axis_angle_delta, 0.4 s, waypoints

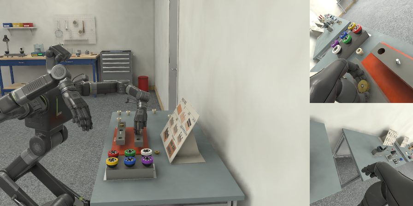R 474 -432 321, 0 0 -100, 88 -47 0, 96, tips 15 -12 123, 21 106 124, 4 106 125, -13 107 122, -28 104 102. L 526 107 91, -1 1 -100, -16 99 1, 26, tips 15 -25 124, 25 -66 126, 6 -66 125, -10 -43 56, -22 -42 51. Base. Camera 1073 -1406 706, -27 93 -26, 96 28 -1

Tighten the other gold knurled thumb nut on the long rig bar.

right position: 0.0 0.0 0.0; rotation: -0.99 0.11 0.09 0.1
left position: -0.1 0.0 0.1; rotation: 0.01 -0.01 1.00 37.0; gripper: 3.5; thumb: 0.1 0.3 0.0; index: -0.1 -0.6 0.0; middle: 0.0 -0.6 0.0; ring: 0.0 0.2 0.6; little: 0.1 0.2 0.5
